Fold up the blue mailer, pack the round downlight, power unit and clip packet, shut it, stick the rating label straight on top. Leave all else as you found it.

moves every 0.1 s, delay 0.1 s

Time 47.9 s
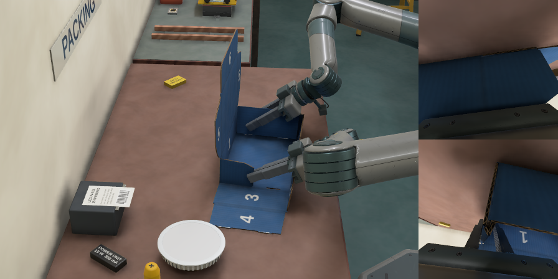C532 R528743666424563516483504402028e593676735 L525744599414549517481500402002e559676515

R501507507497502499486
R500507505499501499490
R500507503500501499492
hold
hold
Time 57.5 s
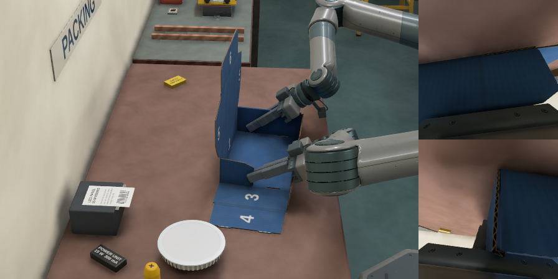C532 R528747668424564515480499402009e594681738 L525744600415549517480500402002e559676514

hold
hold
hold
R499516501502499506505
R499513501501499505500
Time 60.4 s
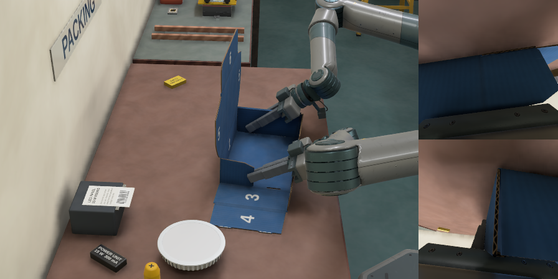C532 R528747667423562514482499402014e595682738 L525744600415549517480500402002e559676514

L499501500500500500500
hold
hold
hold
R501521505502501505500 L499501500500500500512
R501515504502501503500 L499501500500500500518
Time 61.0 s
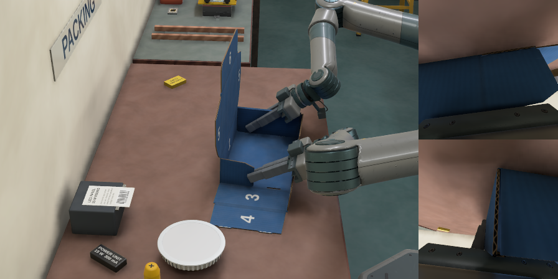C532 R528747667423562514482499402013e594682738 L525744599415550517480500402002e559676514

R501512504501500502500
R499507503501500503500 L499499501500500499500
L496493503498500494500
R497503502502500507488 L494485509497499488506
L496479524498500482500e501459514
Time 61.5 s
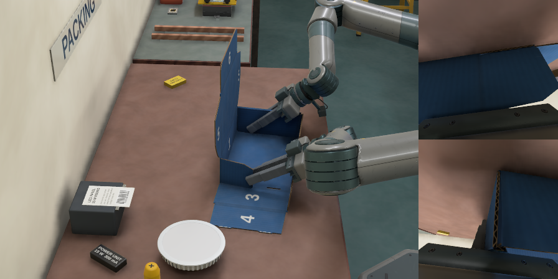C532 R528748668426566514481500402009e595680738 L524743600418555516481500402026e560672514

L501479539500500479506e497459525
L500485547501501477500e496464530
L496491548502501476500
L487497543502501476500
L481499538503502477500
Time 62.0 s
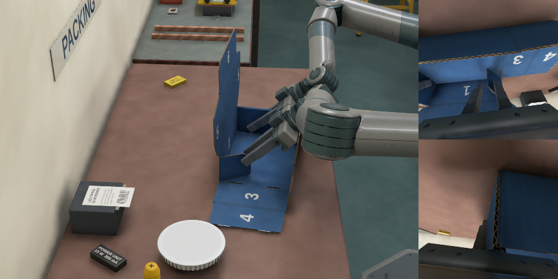C532 R528748668426566514480499402009e595680738 L522738614437576516481505402032e559660523

L479499530504502481500
R498505501 L480499522504502486500
L486499513503501492500
L493497505502501496500
L505482496e505490493
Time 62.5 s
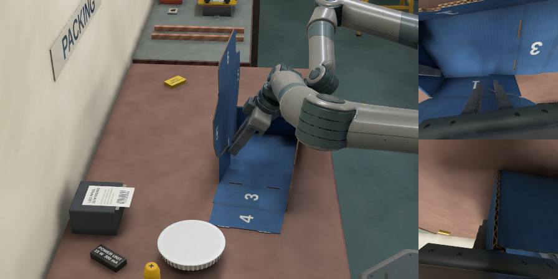C532 R528748668426566515480500402009e595680738 L515737625456587520482513403032e557659529

L516466486500500499500e511479484
L528463471497500496500e516475474
L536471458495501491493e519479468
L541485448492501487500
L543494443491501484491
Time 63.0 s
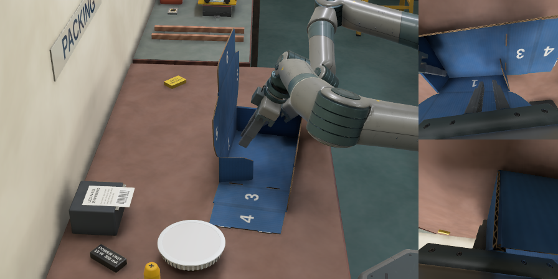C532 R528748668426566514481500402009e595680738 L523726616461590519482512402025e562652522

L544499441489501483500
L544501440489501483493
L545502441490502483500e519500466
L547503443491501484493
L549506446493501486500
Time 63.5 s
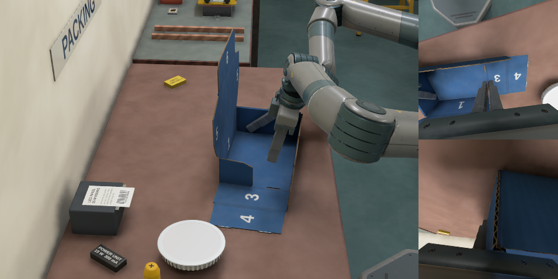C532 R528748668426566514481500402009e595680738 L542726590484599506481503402000e572650504

L548511452495500489500
L535528466497500492500
L516542481e500522489
L487537496e490517505
L466520505
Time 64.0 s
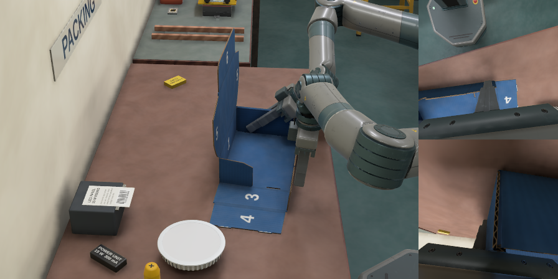C532 R528748668426566514481500402009e595680738 L553737577495600502481501402000e576656494

L467504507499500500500
L480500505
hold
hold
hold
